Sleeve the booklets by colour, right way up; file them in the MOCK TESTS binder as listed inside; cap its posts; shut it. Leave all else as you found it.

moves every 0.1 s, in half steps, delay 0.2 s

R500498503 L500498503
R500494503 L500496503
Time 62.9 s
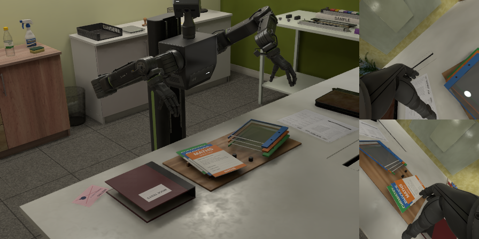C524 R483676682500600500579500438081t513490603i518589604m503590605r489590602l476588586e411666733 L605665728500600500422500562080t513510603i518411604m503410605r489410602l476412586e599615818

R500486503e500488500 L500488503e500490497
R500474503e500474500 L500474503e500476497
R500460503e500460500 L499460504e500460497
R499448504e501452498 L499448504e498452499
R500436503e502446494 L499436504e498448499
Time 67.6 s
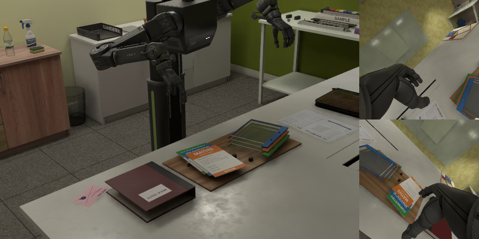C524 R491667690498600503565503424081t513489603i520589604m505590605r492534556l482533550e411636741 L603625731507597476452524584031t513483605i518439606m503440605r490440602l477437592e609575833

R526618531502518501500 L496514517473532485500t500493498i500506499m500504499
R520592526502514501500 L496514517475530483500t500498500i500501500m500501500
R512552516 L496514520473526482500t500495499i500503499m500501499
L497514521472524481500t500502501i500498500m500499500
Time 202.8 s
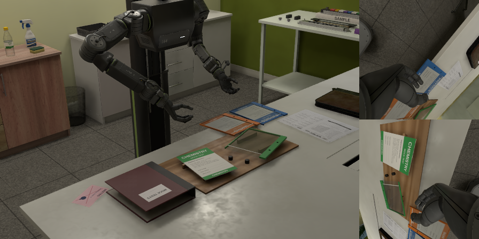C524 R504689707600505503496596472020t513523604i517555605m503556605r490556602l477558592e404620723 L566699816556488418483402503022t513478604i518443605m504443605r489443602l477441592e513660918

R469484529503538521500
R471486528504538522500
R472488523507536522500
R472492520510536522500
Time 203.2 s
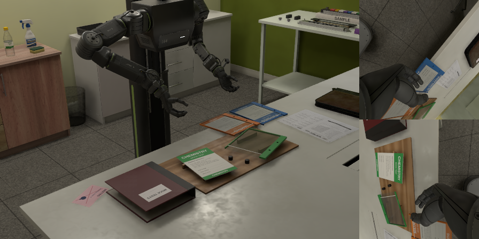C524 R498687711596516479478594475020t513523604i517556605m503556605r490556602l477558592e401617725 L566698816556487418483402504022t513478604i518443605m504443605r489443602l477441592e513660918

R473496516513534522500
R473500513517532523500
R475504507520532523500
R478508504524530521500
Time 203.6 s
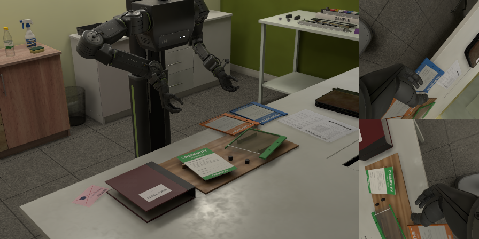C524 R493685714586531460461591487020t513523604i517556605m503556605r490556602l477558592e402616724 L566698816556487418483402504022t513478604i518443605m504443605r489443602l477441592e513660918

R477514502525530519500
R479516497527530518500
R478518494528528516500
R478522492530528518500
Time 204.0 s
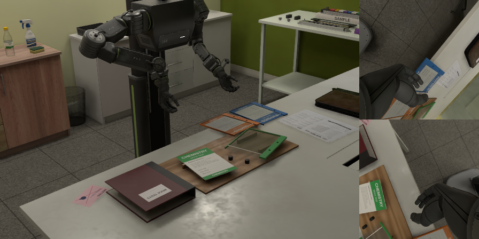C524 R488688715573548450449586507020t513523604i517556605m503556605r490556602l477558592e405615722 L566698816556487418483402504022t513478604i518443605m504443605r489443602l477441592e513660918

R479526490531528516500
R481526489529528515500
R482528487529530515500
R482526487528528514500
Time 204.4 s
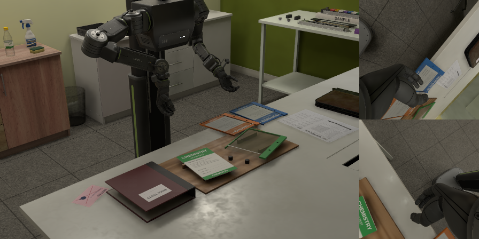C524 R483692714558564449444576532020t513523604i517556605m503556605r490556602l477558592e408615721 L566698816556487418483402504022t513478604i518443605m504443605r489443602l477441592e513660918

R487518491519520509500
R493508496510510504500
hold
hold
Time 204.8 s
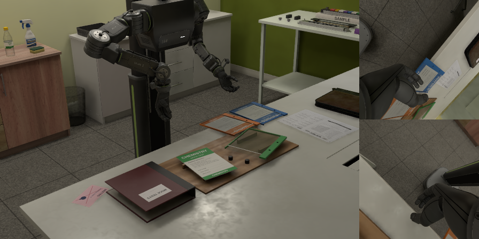C524 R480697711544576452445565552020t513523604i517556605m503556605r490556602l477558592e411615720 L566698816556487418483402504022t513478604i518443605m504443605r489443602l477441592e513660918

hold
hold
hold
L502500501
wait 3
B504499500
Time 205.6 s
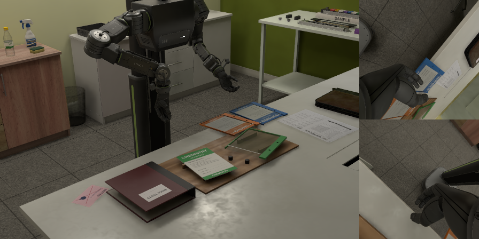C524 R479697711543577453446564554020t513523604i517556605m503556605r490556602l477558592e411615720 L566698816556487418483402504022t513478604i518443605m504443605r489443602l477441592e513660918

B514496499
B528491499
B541487499
B549484498
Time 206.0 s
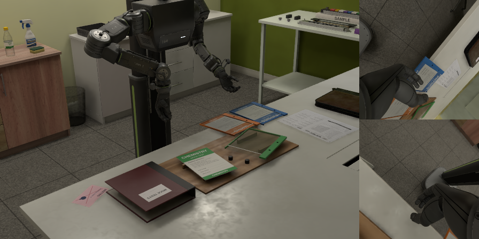C524 R480696709544576452446565554020t513523604i517556605m503556605r490556602l477558592e412615717 L568697813556486418482402504022t513478604i518443605m504443605r489443602l477441592e514660916

R504504493 B553483498
R500500500 B552484498
B545486498
B534489498
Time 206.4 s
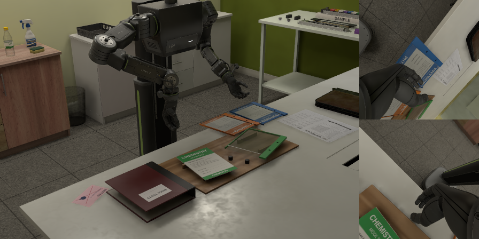C524 R490698686543577453446564555020t513523604i517556605m503556605r490556602l477558592e420615698 L577698790556487418483402504022t513478604i518443605m504443605r489443602l477441592e523660896

B521493499
hold
hold
hold
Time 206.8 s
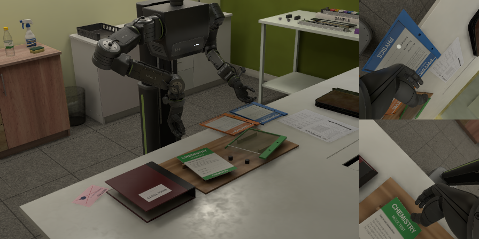C524 R495698673543577452446564555020t513523604i517556605m503556605r490556602l477558592e425615683 L583698777556487418483402504022t513478604i518443605m504443605r489443602l477441592e530660881

hold
hold
hold
hold
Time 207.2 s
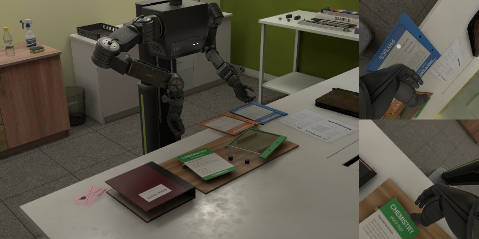C524 R494697675543577452446564555020t513523604i517556605m503556605r490556602l477558592e425615683 L582698779556487418483402504022t513478604i518443605m504443605r489443602l477441592e530660881

hold
R507526495
R517554486
R524574478
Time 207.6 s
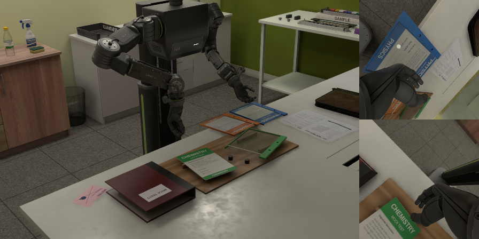C524 R495698674543577452446564555020t513523604i517556605m503556605r490556602l477558592e426615683 L582698778556487418483402504022t513478604i518443605m504443605r489443602l477441592e530660881

R524576478
R521566481
R515552486498502499500
R511536491
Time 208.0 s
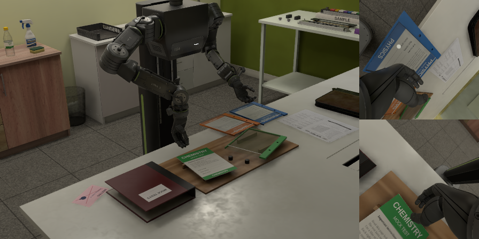C524 R498710670543577452446564555020t513523604i517556605m503556605r490556602l477558592e433620681 L582698778556487418483402504022t513478604i518443605m504443605r489443602l477441592e530660881

R508526494
R503514497500500500500
R501506498
hold
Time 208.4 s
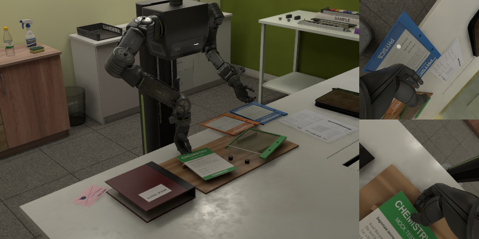C524 R500717668543576451447565555020t513523604i517556605m503556605r490556602l477558592e438624680 L582698778556487418483402504022t513478604i518443605m504443605r489443602l477441592e530660881

hold
R503496497
R507492492
R513492488
R517494483498500499500
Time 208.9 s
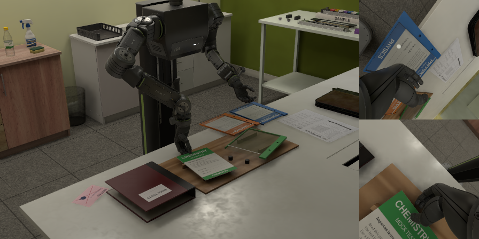C524 R501717668542577452447564555019t513523604i517556605m503555605r490556602l477558592e439624680 L582698778556487418483402504022t513478604i518443605m504443605r489443602l477441592e530660881

R517498483491500492500
R515498486483500486500
R508498491485500487500
R503498497489500491500
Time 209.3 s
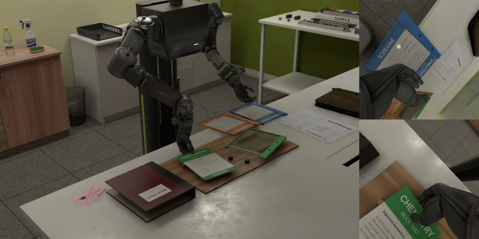C524 R503717665543575451448566554020t513523604i517556605m503556605r490556602l477558592e440624680 L582698778556487418483402504022t513478604i518443605m504443605r489443602l477441592e530660881

R499494502488500490500
R496490505482500481500
R495488506477500477500
R495488506474500475500
